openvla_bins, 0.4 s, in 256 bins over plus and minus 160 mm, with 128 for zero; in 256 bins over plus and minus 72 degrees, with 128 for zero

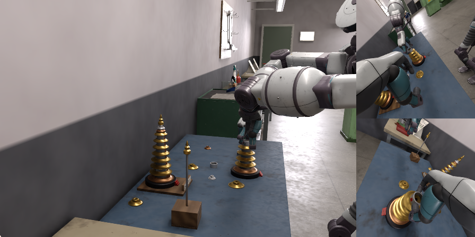R 327 123 1590, -3 98 19, -69 12 -72, 20, tips 24 30 133, 25 86 135, 9 54 82. L 276 104 1240, -1 97 24, -17 23 -96, 31, tips 23 -23 135, 24 -94 137, 9 -54 93. Base. Camera 603, 1 -98 -21

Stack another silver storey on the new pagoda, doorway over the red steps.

128 131 129 128 134 129 11 128 128 128 128 128 128 128 129 127 128 128 128 128 128 128 67 128 128 128 128 128 128 128 128 128 128 128 128
